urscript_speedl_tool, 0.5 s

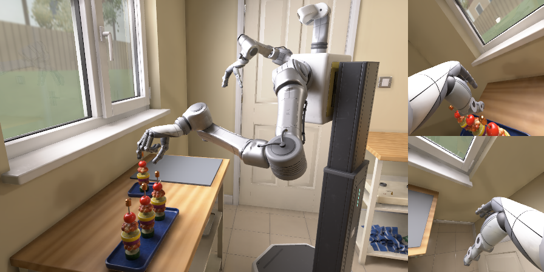R 165 106 1566, 0 100 0, -73 0 69, 104, tips 9 -10 133, 25 112 135, 7 113 135, -11 113 131. L -195 301 852, -41 90 -16, 81 44 39, 23, tips 14 -23 134, 16 -79 135, 7 -47 80, -10 -43 71. Base. Camera 536, 0 26 97, 100 1 0

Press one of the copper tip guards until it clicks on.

speedl(in_tool([0.000, 0.000, 0.000, 0.00, 0.00, 0.00]), a=5) # right
rq_move(0) # right
set_thumb([0.000, 0.000, 0.000]) # right
set_index([0.000, 0.000, 0.000]) # right
set_middle([0.000, 0.000, 0.000]) # right
set_ring([0.000, 0.000, 0.000]) # right
speedl(in_tool([0.003, -0.003, -0.002, 0.05, -0.03, 0.03]), a=5) # left
rq_move(197) # left
set_thumb([0.000, 0.000, 0.000]) # left
set_index([0.000, 0.000, 0.000]) # left
set_middle([0.000, 0.000, 0.000]) # left
set_ring([0.000, 0.000, 0.000]) # left
set_base([0.000, 0.000, 0.000])
